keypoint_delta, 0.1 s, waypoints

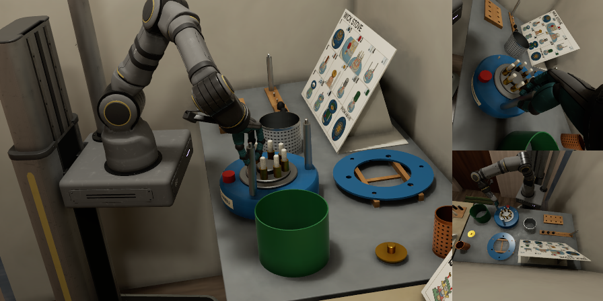R -10 581 1070, 0 100 0, 61 0 79, 10, tips 11 26 104, 20 47 104, 6 51 105. Base. Camera 734, -5 46 89, 99 10 0

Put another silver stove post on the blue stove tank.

R499502500501499513500499486t502517494i499493497m499489495 B501500500
